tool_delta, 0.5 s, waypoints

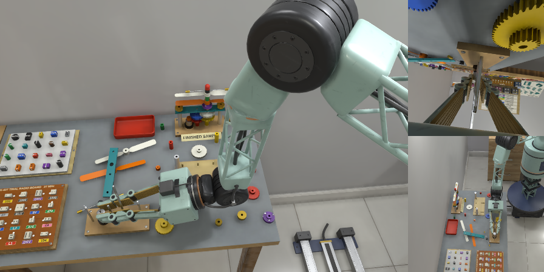R -255 816 403, -96 26 -9, 9 0 -100, 21. Base. Camera 879, 0 78 63, 100 -1 0

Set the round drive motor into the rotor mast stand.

R508500502500500500479 B500500501
